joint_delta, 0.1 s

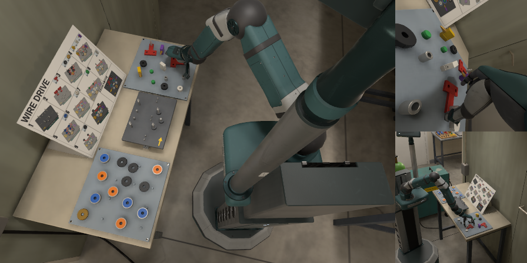R joints -36 55 100 -24 -32, 578 365 890, 41 -11 -91, 48 87 11, 51, tips 15 2 125, 15 92 126, 6 44 74. Torso joints 728. Base. Camera -196 330 1827, 39 -5 -92, -2 -100 5

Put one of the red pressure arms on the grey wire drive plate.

R495506497502418501t500501500i500500500m500500500 B500500500
